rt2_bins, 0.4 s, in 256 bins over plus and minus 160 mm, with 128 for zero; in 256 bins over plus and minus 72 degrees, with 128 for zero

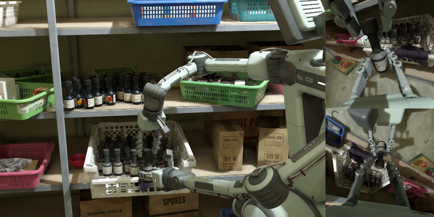R 495 -383 263, 3 -35 -94, 100 7 0, 44. L 497 -398 172, 25 -94 -24, -97 -26 0, 37. Camera 867 945 808, -30 -91 -27, -95 31 -2

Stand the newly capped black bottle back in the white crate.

0 128 129 128 121 127 142 207 128 128 128 128 128 128 181
